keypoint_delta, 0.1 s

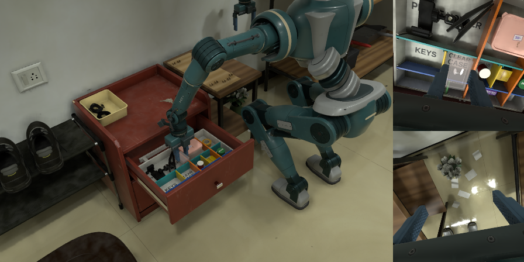R 208 788 1839, 1 100 0, 83 0 55, 110. L -125 971 1029, -1 100 0, 75 0 67, 33. Base. Camera 1386, -4 64 77, 100 7 0

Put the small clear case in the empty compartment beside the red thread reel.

R500500500 L518530488494500494505500508 B500500500
